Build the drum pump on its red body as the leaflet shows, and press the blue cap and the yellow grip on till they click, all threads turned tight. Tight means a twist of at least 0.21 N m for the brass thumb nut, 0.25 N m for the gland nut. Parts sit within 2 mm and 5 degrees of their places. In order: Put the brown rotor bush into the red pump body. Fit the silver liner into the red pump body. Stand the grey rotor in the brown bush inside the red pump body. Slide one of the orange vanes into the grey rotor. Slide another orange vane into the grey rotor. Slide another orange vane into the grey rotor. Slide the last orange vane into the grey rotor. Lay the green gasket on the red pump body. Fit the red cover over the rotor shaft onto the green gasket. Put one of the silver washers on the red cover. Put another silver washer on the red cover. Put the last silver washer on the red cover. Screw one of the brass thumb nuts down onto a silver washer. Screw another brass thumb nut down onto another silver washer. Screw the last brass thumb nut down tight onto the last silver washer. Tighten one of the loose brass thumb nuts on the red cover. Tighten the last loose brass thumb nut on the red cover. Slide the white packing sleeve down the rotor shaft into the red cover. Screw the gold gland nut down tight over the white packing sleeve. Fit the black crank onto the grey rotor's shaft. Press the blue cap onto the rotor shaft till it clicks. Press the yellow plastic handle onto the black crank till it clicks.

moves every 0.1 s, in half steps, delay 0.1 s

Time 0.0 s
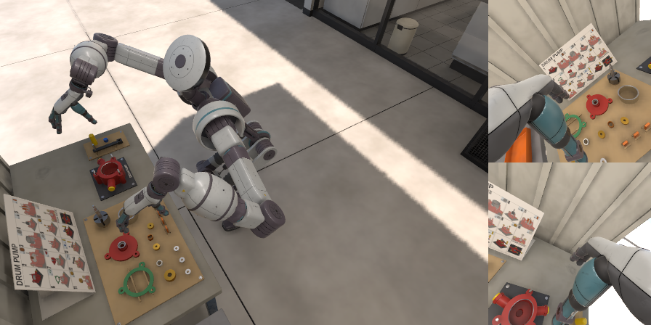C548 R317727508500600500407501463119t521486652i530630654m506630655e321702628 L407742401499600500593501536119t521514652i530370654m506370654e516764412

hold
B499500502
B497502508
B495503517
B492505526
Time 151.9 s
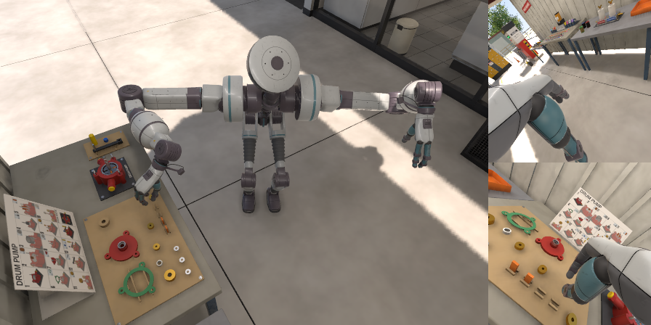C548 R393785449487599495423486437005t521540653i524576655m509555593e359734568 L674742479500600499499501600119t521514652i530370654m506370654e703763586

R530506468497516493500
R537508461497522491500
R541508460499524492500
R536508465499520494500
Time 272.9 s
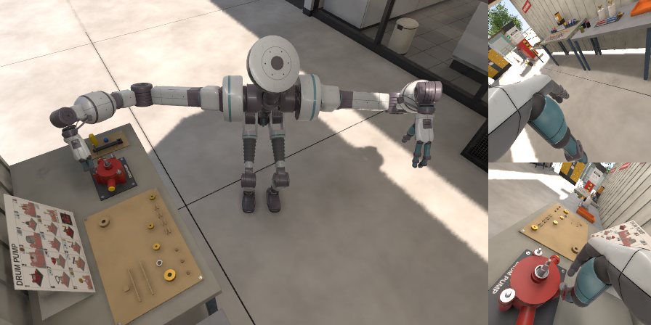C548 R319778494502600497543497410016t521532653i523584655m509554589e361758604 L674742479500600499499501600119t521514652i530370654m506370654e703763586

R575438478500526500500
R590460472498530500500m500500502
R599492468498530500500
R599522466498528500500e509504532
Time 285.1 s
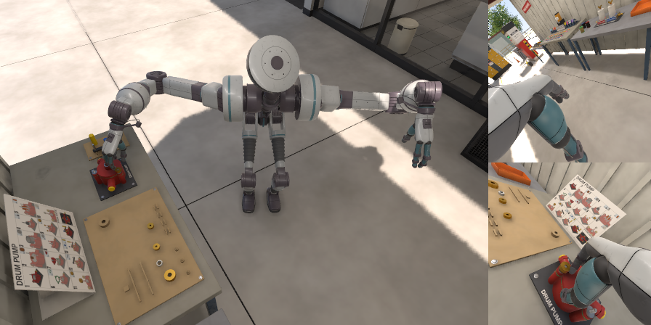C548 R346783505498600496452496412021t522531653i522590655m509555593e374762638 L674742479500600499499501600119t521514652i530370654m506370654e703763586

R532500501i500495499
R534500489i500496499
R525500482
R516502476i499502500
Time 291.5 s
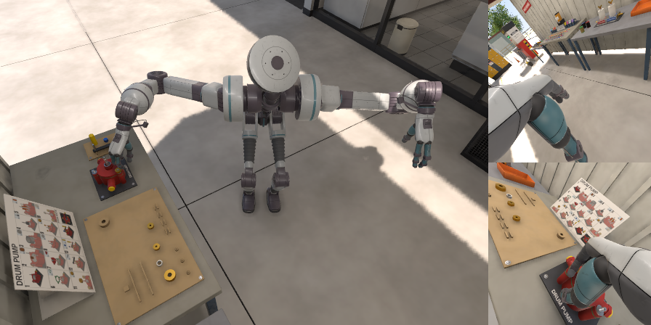C548 R354783503498600496453496412016t522531653i523580654m509555593e375762639 L674742479500600499499501600119t521514652i530370654m506370654e703763586

R499500471i499506501e485486477
R488500476i499506501
R479500480i498508501
R471502489i498508501
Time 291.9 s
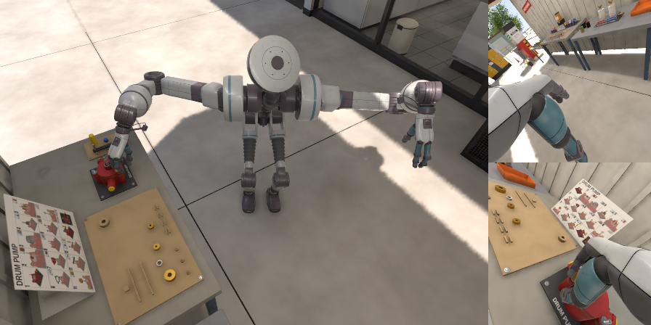C548 R354783498498600497453496412017t522531653i523581654m509555593e372760634 L674742479500600499499501600119t521514652i530370654m506370654e703763586

R465502500i498508501
R464502510i498505501
R470500519i499499500
R480500525i499496500
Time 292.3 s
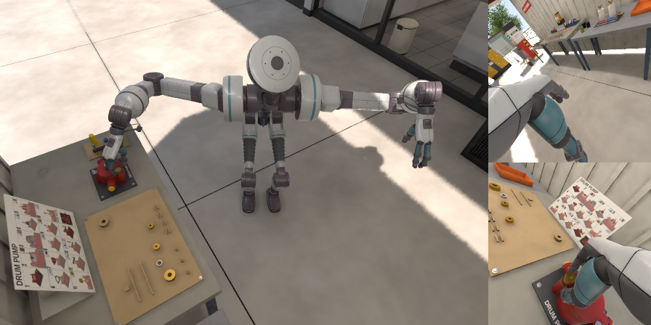C548 R347783498498600496453496412022t522531653i521593656m509555593e371760632 L674742479500600499499501600119t521514652i530370654m506370654e703763586

R491500529i500494499
R501500529i500493499
R512500524i501492499
R517496521i501491499e511498520
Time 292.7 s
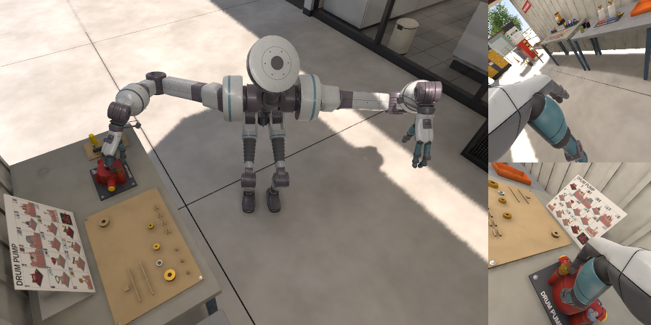C548 R345783504498600496453496412022t522531653i522592656m509555593e374762637 L674742479500600499499501600119t521514652i530370654m506370654e703763586

R519490517i501490498
R514490512i500496499
Ri500501500
hold
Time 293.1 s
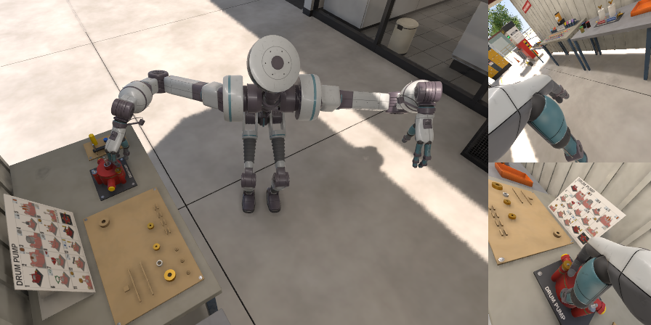C548 R349782507498600496453495412017t522531653i523583654m509555593e376762640 L674742479500600499499501600119t521514652i530370654m506370654e703763586

hold
hold
Ri500501500
hold
R498500489
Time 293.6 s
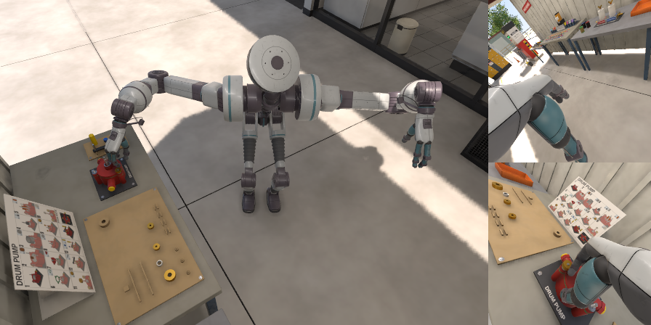C548 R349782507498600496453496412018t522531653i523585655m509555593e376762640 L674742479500600499499501600119t521514652i530370654m506370654e703763586

R496502477
R495502471
R498502465i499507502
R498502461i498512503
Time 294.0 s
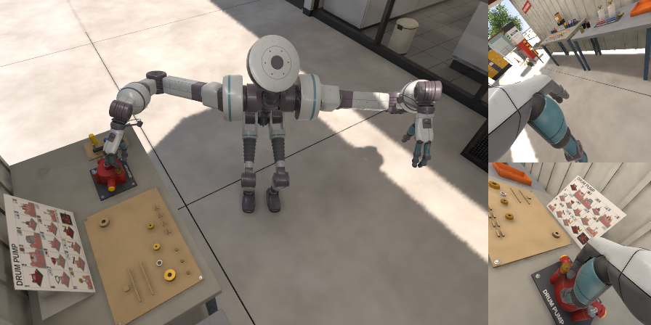C548 R347782504498600497452496412013t522531653i524574652m509555593e374761638 L674742479500600499499501600119t521514652i530370654m506370654e703763586

R501502456i497519504
R504502454i496526505
R506502452i495534507
R509500455i494542508
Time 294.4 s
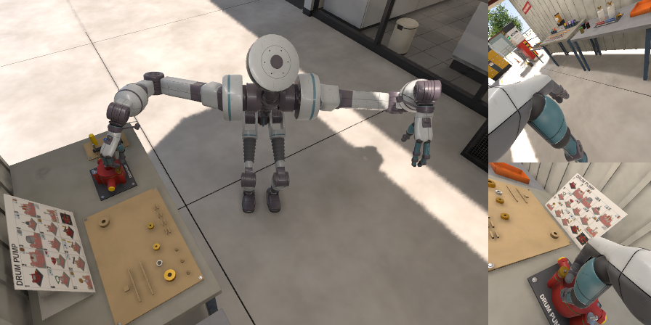C548 R345783501498600498452497413006t522531653i527560647m509555593e371761634 L673742480500600499499501600119t521514652i530370654m506370654e703763586

Ri493549508
Ri493551506
Ri497524500
R502502500i501488500
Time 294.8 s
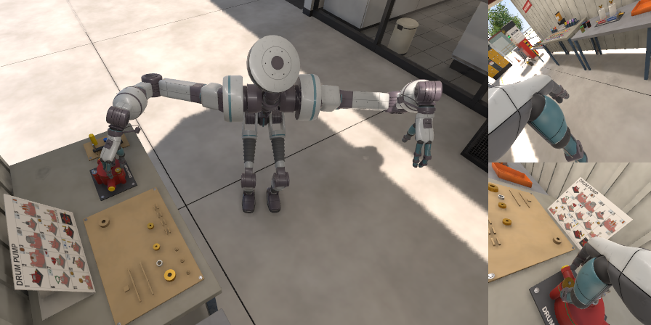C548 R347783493498600497454496412030t522531653i520609656m509555593e370760629 L675743479500600499498501600119t521514652i530370654m506370654e703763587

R500502512i503477500
R502506512i503479499
R507506507e504494513
R507502509i500496499e506496513
